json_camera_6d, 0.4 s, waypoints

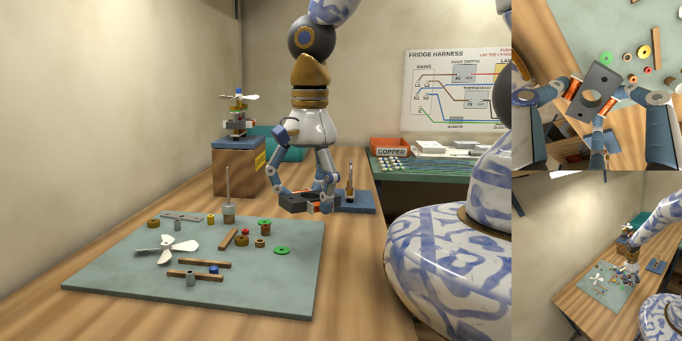R 87 43 630, 1 97 24, -43 -21 88, 62, tips 0 -52 147, 27 18 141, -27 18 144. Base. Camera 290, -1 -97 -24
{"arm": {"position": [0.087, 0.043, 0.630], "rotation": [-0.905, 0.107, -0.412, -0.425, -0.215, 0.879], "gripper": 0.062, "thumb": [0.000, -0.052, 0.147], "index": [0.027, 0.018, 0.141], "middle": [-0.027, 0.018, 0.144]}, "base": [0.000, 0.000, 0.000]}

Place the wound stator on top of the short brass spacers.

{"arm": {"position": [0.134, -0.010, 0.712], "rotation": [-0.690, 0.183, -0.700, -0.724, -0.155, 0.673], "gripper": 0.047, "thumb": [0.000, -0.028, 0.142], "index": [0.022, 0.001, 0.136], "middle": [-0.023, 0.001, 0.139]}, "base": [0.000, 0.000, 0.000]}
